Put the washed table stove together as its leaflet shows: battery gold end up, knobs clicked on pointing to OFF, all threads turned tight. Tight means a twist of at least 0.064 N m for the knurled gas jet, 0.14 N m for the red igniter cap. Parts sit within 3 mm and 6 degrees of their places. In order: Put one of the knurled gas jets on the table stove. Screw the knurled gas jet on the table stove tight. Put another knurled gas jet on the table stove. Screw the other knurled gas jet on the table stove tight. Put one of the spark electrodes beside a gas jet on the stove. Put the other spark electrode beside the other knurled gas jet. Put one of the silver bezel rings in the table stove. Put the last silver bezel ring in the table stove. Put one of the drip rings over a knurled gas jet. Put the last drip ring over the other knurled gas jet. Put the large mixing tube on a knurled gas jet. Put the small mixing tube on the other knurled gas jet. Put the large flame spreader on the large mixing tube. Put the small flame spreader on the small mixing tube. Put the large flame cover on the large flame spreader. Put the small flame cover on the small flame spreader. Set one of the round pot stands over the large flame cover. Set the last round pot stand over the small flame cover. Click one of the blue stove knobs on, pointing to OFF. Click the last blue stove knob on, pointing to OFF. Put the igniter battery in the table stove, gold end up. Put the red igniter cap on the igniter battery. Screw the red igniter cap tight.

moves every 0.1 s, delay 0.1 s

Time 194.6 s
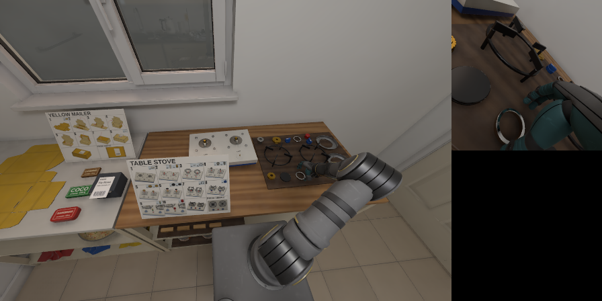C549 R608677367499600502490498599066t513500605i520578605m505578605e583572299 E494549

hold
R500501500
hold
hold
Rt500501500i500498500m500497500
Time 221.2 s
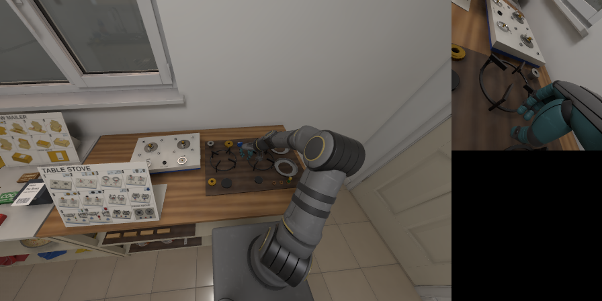C549 R532655380499600501422498563019t512524605i520554606m505555605e561560305 E494549

R569500498
R570500497499498499500
R569500497500498500500
R569500497500498500500
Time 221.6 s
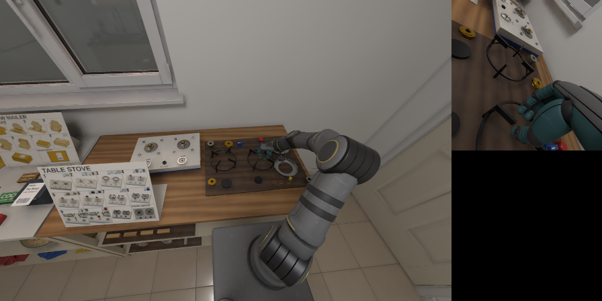C549 R555655379499600501421499561019t512524605i520554606m505555605e568563303 E494549

R569500498500498500500
R569501498499498499500
R569501498499498499500
R568500498500498499500
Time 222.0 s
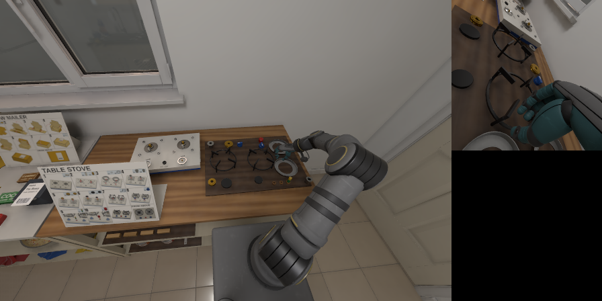C549 R579655379499600500419499559019t512524605i520554606m505555605e576569303 E494549

R565505497500498500500
R558514498500498500500
R544522498
R526524500500499499500
